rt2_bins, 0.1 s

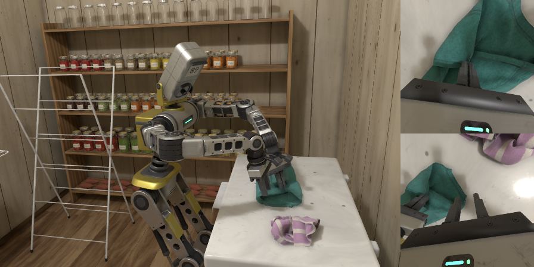R 515 -232 939, 22 17 -96, -12 -97 -20, 30. L 551 -53 878, 27 4 -96, -72 -65 -23, 2. Base. Camera 724 -1401 1535, -35 89 -30, 93 36 -4

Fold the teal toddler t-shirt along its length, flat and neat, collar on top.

0 128 128 128 128 128 128 186 129 128 129 128 128 128 255 128 128 128
